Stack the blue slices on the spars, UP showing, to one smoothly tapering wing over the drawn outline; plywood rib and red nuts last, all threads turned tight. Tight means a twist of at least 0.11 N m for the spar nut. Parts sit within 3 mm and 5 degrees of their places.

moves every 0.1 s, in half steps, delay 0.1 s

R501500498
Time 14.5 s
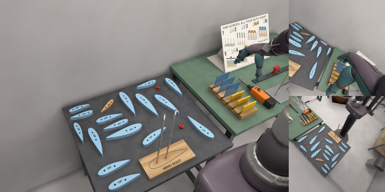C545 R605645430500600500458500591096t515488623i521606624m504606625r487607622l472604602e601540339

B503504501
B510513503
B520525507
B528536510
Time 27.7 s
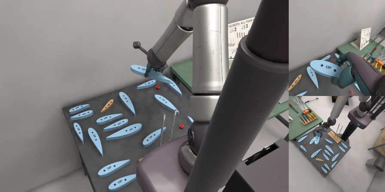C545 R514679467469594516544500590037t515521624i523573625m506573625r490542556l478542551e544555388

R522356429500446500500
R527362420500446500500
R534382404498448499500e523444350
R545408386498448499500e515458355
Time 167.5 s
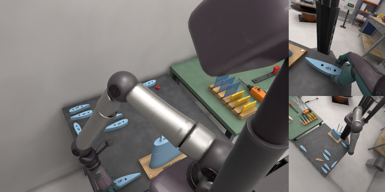C545 R478753364530594516545501411026t515527624i524568625m506567625r490540561l479539555e490628385

R517374506
R521356507t502523492m500489496r500501497l500501498
R523348508
R527346507498502499500
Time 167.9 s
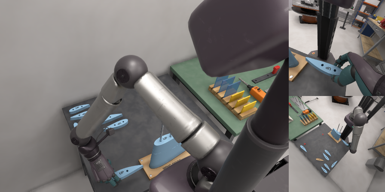C545 R481729365530594516545501411026t515527624i523568625m506567625r491540558l479540553e500609384

R534348507t501523493r499501499l500501499e576388469
R542350508e582392462
R551352506501502498500
R564358509r500501499l500501499
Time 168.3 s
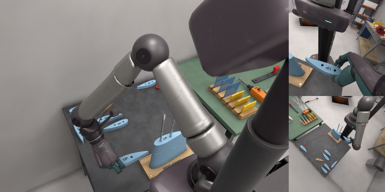C545 R487704367530594515544500410026t515527624i523568625m506567625r490541557l478541552e514590379

R581366510
R594374515
R601380519
R601386532
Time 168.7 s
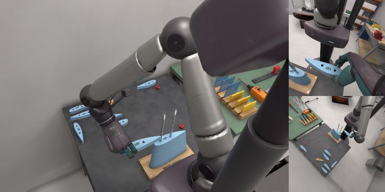C545 R499684368530594515544501410026t514527624i523568625m506567625r490542556l478542551e533575368

R596390547
R589408562
R584434570
R573464567
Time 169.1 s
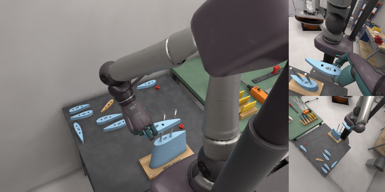C545 R514667376530594515544500410026t514527624i523568625m506567625r490542556l478542551e546568357

R558486553
R540498537
R523500518
hold
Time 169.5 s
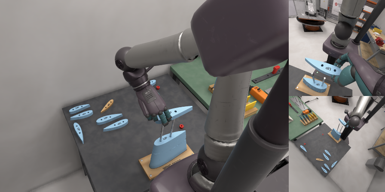C545 R524664385530594515544500410026t514527624i523568625m506567625r490542556l478542551e549567356

hold
hold
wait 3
R504502520
R506504540500498500500
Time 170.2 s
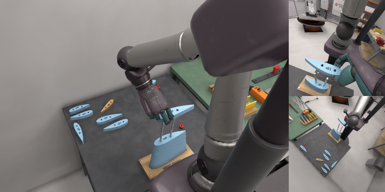C545 R524664386531594515544500410026t514527624i523568625m506567625r490542556l478542551e549567357

R506508544
R506508534
R503510516
R503508505
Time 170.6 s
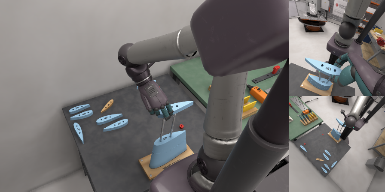C545 R524666392531594515544500410026t514527624i523568625m506567625r490542556l478542551e548569361

R503508499
R503510499
R503510499
R503510499
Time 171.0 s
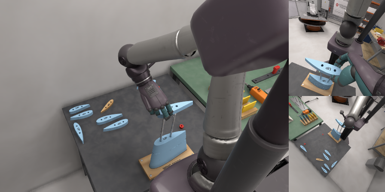C545 R524667393531594515545500410026t514527624i523568625m506567625r490542556l478542551e547569362

R503506499
hold
hold
hold
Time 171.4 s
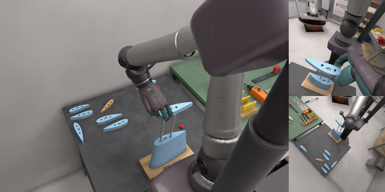C545 R524668393531594515545500410026t514527624i523568625m506567625r490542556l478542551e547569363

R506524502
R504544506
R505542504
R502520501
R500504494
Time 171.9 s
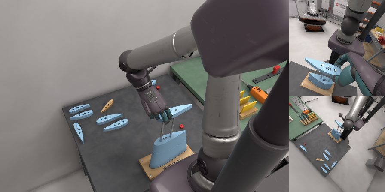C545 R525674393531594515544499410025t514527624i523568625m506567625r490542556l478542551e545571366

R499500489
R497502495
R497500503
R506500502
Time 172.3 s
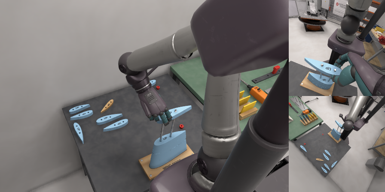C545 R524674392531594515545500410026t514527624i523568625m506567625r490542556l478542551e545571366

R513500498
R509502497
R503506499
R500506500
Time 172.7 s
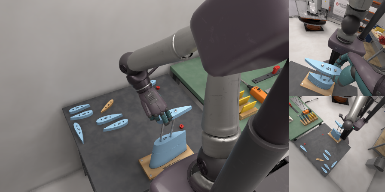C545 R525675393531594515545500410026t514527624i523568625m506567625r490542556l478542551e545571366

hold
hold
hold
R503504499
R503530499
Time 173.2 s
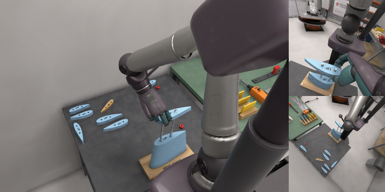C545 R525675393531594515545500410026t514527624i523568625m506567625r490542556l478542551e545571367

R503562499
R503594499
R503612499
R501622498
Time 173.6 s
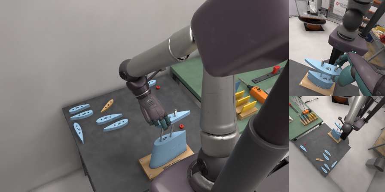C545 R525689393531594515544500410026t514527624i523568625m506567625r490542556l478542551e541576375

R501622498
R503602499
R503576499
R503546499
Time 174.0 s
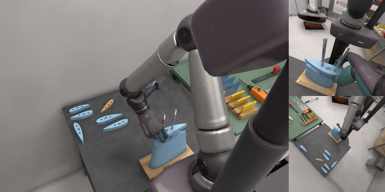C545 R525706393531594515544499410026t514527624i523568625m506567625r490542556l478542551e534585387

R503526499
R503512499
hold
hold
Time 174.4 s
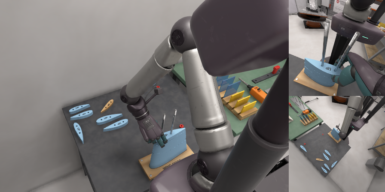C545 R525710393531594515544500410026t514527624i523568625m506567625r490542556l478542551e533587389

hold
Rt502512497i500494499m500494498
Rt499500500i500499500m500499500
R503498499t500498500i500502500m500502500
Rt500496500i499504500m500504500
Rt500492500i500509500m500509500r500499502l500499501
Rt501492500i500508500r500499506l500499503
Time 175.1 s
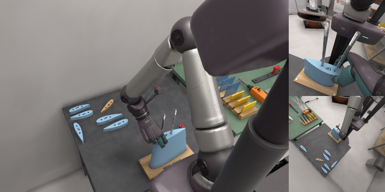C545 R525710393531594515545500410035t514522625i523572626m506572625r490542556l478541551e533587389

Rt501495500i500503500m500504500r500500505l500499503
Rt501499500r500499503l501499505
R487490500i500499500r500500502l500500503
R458472505r500500502l500500503
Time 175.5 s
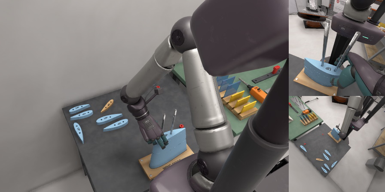C545 R525710393531594515545500410044t515517625i523576626m506576625r490541561l478540556e533587389

R423454514500508500500r500500502l500500502
R391442529500522500500r500500502
R377440541500542500500r500500502
R373442550500558500500r500500502l501500501
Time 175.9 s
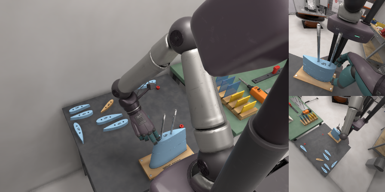C545 R511703396532594513538500408044t515517625i523576626m506576625r490541564l478540558e530588388

R378446556500572500500
R385452560500578500500
R388456564500580500500l500499501
R392460569502582501500
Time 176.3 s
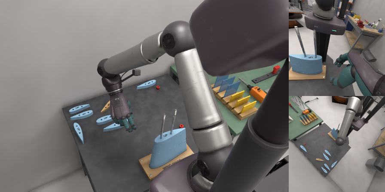C545 R488693406535594497493500400044t515517625i523576626m506576625r490541565l479540559e526595393

R395462574501582503500
R395464579501582503500r500500501
R399468582499582502500
R401472587500582500500
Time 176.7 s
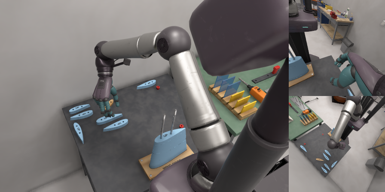C545 R472688416531594484454500411044t515517625i523576626m506576625r490541566l479539560e524602399

R406478593500582500500
R411484597502582501500
R415494602501582503500
R422502607501582503500
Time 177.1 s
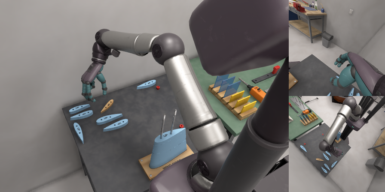C545 R453684433519594471416500446044t515517625i523576626m506576625r490541566l479539560e521611403

R431518610502584501500
R443536612502584501500
R462558607502584501500
R483580600501582503500
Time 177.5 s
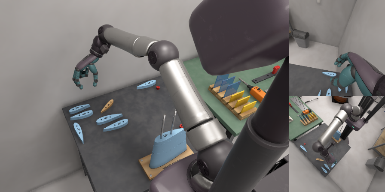C545 R443688449506594466401501485044t515517625i523576626m506576625r490541566l479539560e520619407

R507598585501582503500e513508511
R527612564502582501500e521490505
R544622544502584501500e526480504
R555626525502584501500
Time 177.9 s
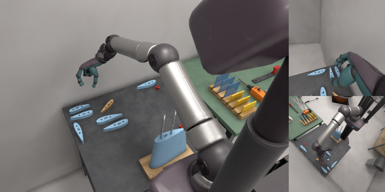C545 R442704462489594467405500531044t515517625i523576626m506576625r490541566l479539560e523619408

R562626510502584501500
R566626499503584499500
R571628490501582498500
R572630480501580498500
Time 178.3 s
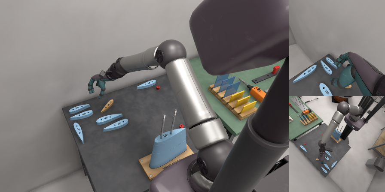C545 R450725465474594476430499572044t515517625i523576626m506576625r490541566l479539560e530619411

R570626473499570497500
R561614474501554498500
R547592480501534498500
R534572486502520501500
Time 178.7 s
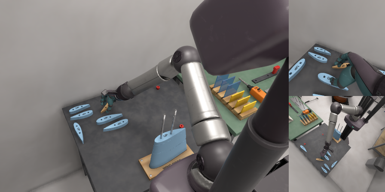C545 R462747461468594487464500593044t515517625i523576626m506576625r490541566l479539560e548636420

R522548492
R512528496
hold
hold
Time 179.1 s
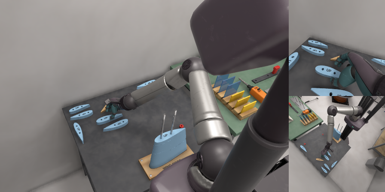C545 R464754461467594489468500595044t515517625i523576626m506576625r490541566l479539560e552644422

hold
R506520502t500501500i500499500
R509540505t500507499i500496499m500497499r500500499l500500499
R509542505t500503500i500497500m500497500r500499500l501500500
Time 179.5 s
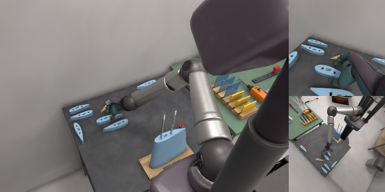C545 R465758461467594489467500595038t515521624i523574625m506575625r490541566l478539559e552646422

R505528504500502500500t500509498i500496499m500496499r500500499l500500499
Rt500499500i500501500m500501500r500500501l500500501
Ri501500500m501500500
Ri500501501m500500501
